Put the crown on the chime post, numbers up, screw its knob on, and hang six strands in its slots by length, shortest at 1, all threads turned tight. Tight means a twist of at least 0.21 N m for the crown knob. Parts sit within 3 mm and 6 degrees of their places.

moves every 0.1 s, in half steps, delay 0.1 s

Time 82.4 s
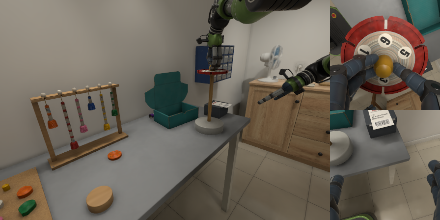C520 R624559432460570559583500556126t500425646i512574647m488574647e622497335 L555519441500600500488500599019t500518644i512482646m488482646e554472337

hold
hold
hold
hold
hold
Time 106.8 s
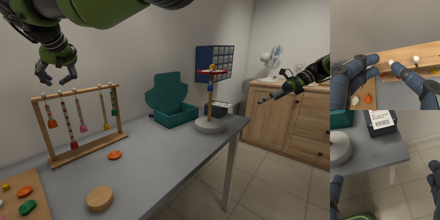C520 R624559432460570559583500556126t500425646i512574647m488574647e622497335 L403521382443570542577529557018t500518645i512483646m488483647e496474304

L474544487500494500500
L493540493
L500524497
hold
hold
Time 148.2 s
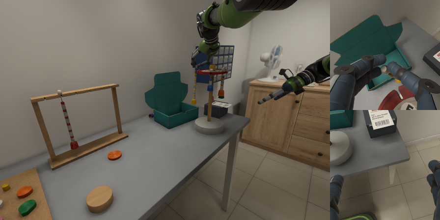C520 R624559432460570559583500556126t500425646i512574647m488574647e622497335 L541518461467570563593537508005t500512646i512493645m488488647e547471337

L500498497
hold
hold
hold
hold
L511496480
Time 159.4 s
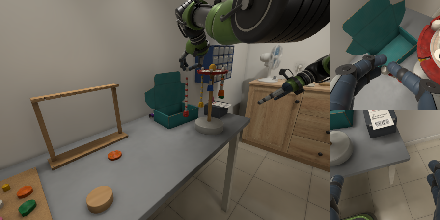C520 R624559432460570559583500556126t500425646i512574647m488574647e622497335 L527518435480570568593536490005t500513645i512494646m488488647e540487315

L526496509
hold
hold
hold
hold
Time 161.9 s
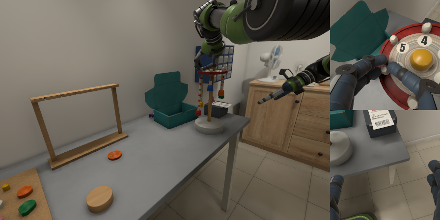C520 R624559432460570559583500556126t500425646i512574647m488574647e622497335 L542519438482570569592536487005t500513645i512494646m488488647e546487317

Lt500503500i500497500m500497500
Lt500504500i500495500m500496500
Lt500508500i500488500m500493500
Lt500516500i500481500m500486499
Lt500517500m500488499
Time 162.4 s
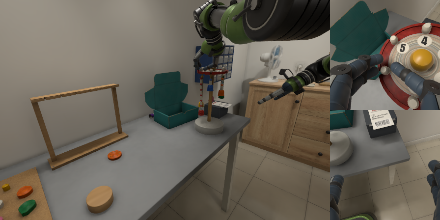C520 R624559432460570559583500556126t500425646i512574647m488574647e622497335 L542519438482570569592536487018t500519645i512486646m488482647e546487317

Lt500516500
Lt500514501i500495501m500497500
Lt500512501
Lt500511501
Lt500511502
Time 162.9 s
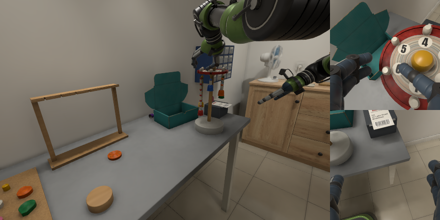C520 R624559432460570559583500556126t500425646i512574647m488574647e622497335 L542518438482570569592536487041t500530644i512472647m488472646e546486317

hold
L504494495
L504474495t500510502
L499456488
L491444477502500499500t500506501
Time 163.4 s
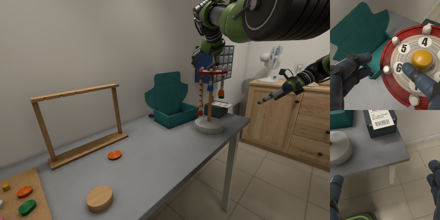C520 R624559432460570559583500556126t500425646i512574647m488574647e622497335 L542516438482571568592536487047t500536646i512472647m488472647e546486317

L475458451501496494500t500503501
L455490422502494489500t500494500
L441516402502494486500t500490499
L433530391502492486500t500491499
L431532389502492486500
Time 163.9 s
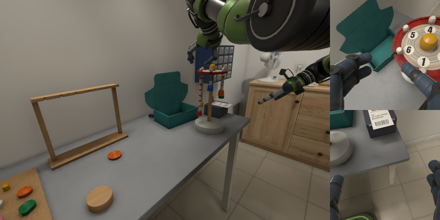C520 R624559432460570559583500556126t500425646i512574647m488574647e622497335 L534512425485571569595530490044t500533646i512472647m488472647e544491309

L434534390502492486500
L435534391502492486500t500499500
L435534391502492486500
L434534390502492486500
L434534390502492486500
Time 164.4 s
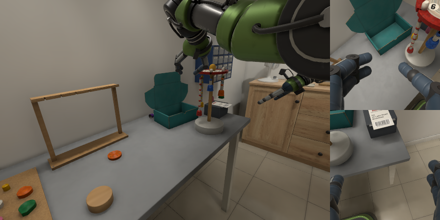C520 R624559432460570559583500556126t500425646i512574647m488574647e622497335 L520519402488571569598520496041t500530646i512472647m488472647e543497289

L434536390502492486500
L434534390502492486500
L434536390502492486500
L435534391502492486500
L437534393501492487500
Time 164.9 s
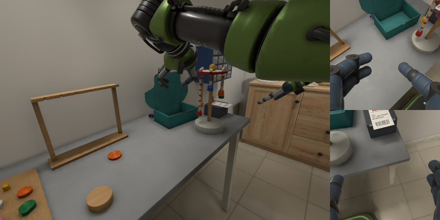C520 R624559432460570559583500556126t500425646i512574647m488574647e622497335 L505527379492571570600509502041t500530646i512472647m488472647e548499275

L440532398501492487500
L449528414499494488500
L462520436500496490500
L478512462
L489506481
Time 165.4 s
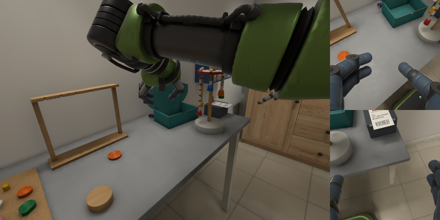C520 R624559432460570559583500556126t500425646i512574647m488574647e622497335 L494533360496570571600500506041t500530646i512472647m488472647e550499272

hold
hold
hold
hold
hold
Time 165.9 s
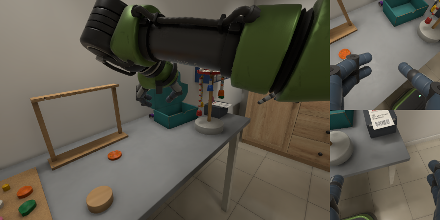C520 R624559432460570559583500556126t500425646i512574647m488574647e622497335 L493534359496571571600500506041t500530646i512472647m488472647e550499272

hold
hold
hold
hold
hold
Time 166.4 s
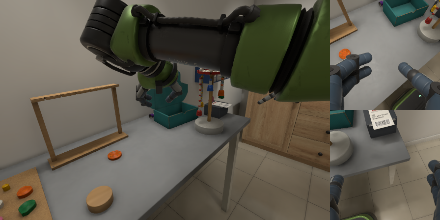C520 R624559432460570559583500556126t500425646i512574647m488574647e622497335 L493534359496571570600500506041t500530646i512472647m488472647e550499272

done
